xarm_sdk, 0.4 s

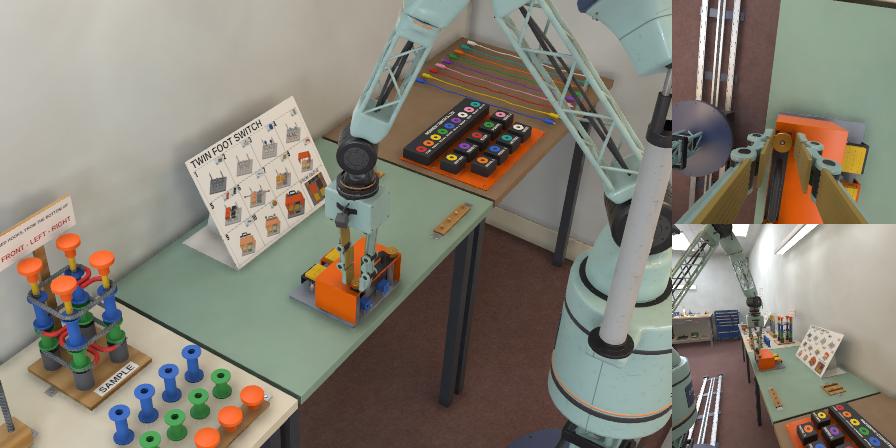R 542 284 131, -1 -1 -100, 100 0 -1, 32. Base. Camera -326 1623 1443, 46 -66 -59, -82 -57 1
arm.set_servo_cartesian([542.2, 283.6, 131.3, -179.3, 0.4, 89.8])
arm.set_gripper_position(156)
base.move(0.0, 0.0, 0.0)

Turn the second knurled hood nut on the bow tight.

arm.set_servo_cartesian([535.9, 287.0, 130.4, -179.9, 0.0, 89.7])
arm.set_gripper_position(155)
base.move(0.0, 0.2, 0.0)
